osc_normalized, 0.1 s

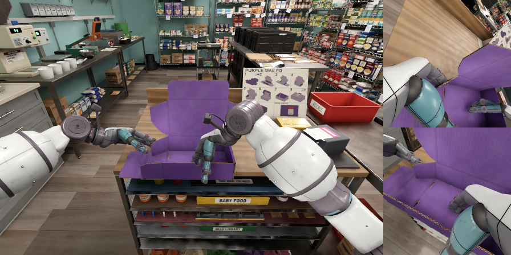R 713 -30 50, -34 34 -88, 94 17 -30, 119, tips 21 -14 152, 30 130 154, 6 130 154. L 794 157 84, -25 -91 -33, -89 8 45, 119, tips 22 14 152, 30 -128 154, 6 -131 154. Base. Head 0 31. Camera 224 0 514, 85 0 -52, 0 -100 0

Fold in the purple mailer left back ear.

[0.000, 0.000, 0.000, 0.000, 0.000, 0.000, -1.00, 0.000, 0.000, 0.000, 0.000, 0.000, 0.000, 0.000, 0.000, 0.000, -0.066, -0.067, 0.003, 0.004, -0.006, -0.003, -1.00, 0.000, 0.000, 0.000, 0.000, 0.000, 0.000, 0.000, 0.000, 0.000, 0.000, 0.000, 0.000, 0.000, 0.000]
